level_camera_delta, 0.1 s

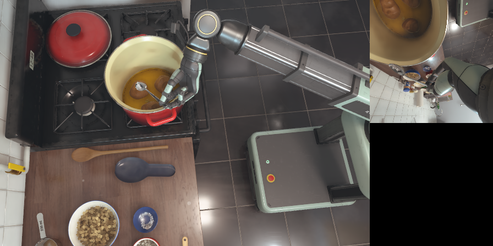R -51 741 286, -67 5 -74, 32 92 -23, 0, tips 14 40 124, 23 51 126, 6 53 125, -11 43 56. Camera 1059, 1 96 29, 100 -1 0

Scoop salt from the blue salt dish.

R485490531458507470500t501517493i498490496m499492496r500500500
